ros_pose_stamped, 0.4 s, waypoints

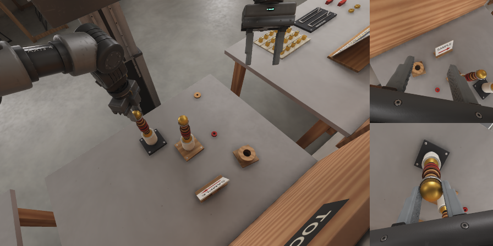R 358 -111 247, 0 0 -100, -64 77 0, 33. L 580 221 435, 53 -47 -71, -67 -74 0, 55. Base. Camera 788 -123 756, -48 22 -85, 57 81 -11
right_pose: {position: {x: 0.3585, y: -0.1107, z: 0.2472}, orientation: {x: 0.338, y: -0.941, z: 0.000, w: 0.001}}
right_gripper: {position: 0.0333}
left_pose: {position: {x: 0.5800, y: 0.2211, z: 0.4353}, orientation: {x: 0.864, y: -0.331, z: 0.356, w: 0.135}}
left_gripper: {position: 0.0552}
base: {forward: 0.0000, left: 0.0000, turn_left: 0.000}

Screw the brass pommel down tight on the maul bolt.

right_pose: {position: {x: 0.3587, y: -0.1107, z: 0.2473}, orientation: {x: 0.333, y: -0.943, z: 0.000, w: 0.001}}
right_gripper: {position: 0.0624}
left_pose: {position: {x: 0.5800, y: 0.2210, z: 0.4351}, orientation: {x: 0.861, y: -0.336, z: 0.355, w: 0.138}}
base: {forward: 0.0000, left: 0.0000, turn_left: -0.001}
